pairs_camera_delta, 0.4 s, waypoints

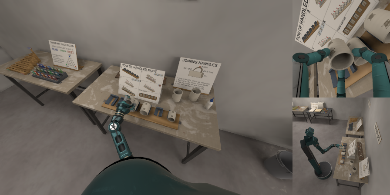R -135 34 794, 17 -34 92, -11 93 36, 57, tips 0 -38 152, 32 18 152, -31 18 152. Base. Head -16 48. Camera 766, 0 -67 -74

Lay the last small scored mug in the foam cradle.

position x=+161 y=+26 z=-10 rotation rx=+9.4 ry=+5.6 rz=+3.0 grip=-15 thumb thumb_x=+0 thumb_y=+12 thumb_z=-3 index index_x=-13 index_y=-12 index_z=-5 middle middle_x=+14 middle_y=-9 middle_z=-5 | base forward=+0 left=+0 turn_left=+0.0 | head pan=+0.2 tilt=+0.0
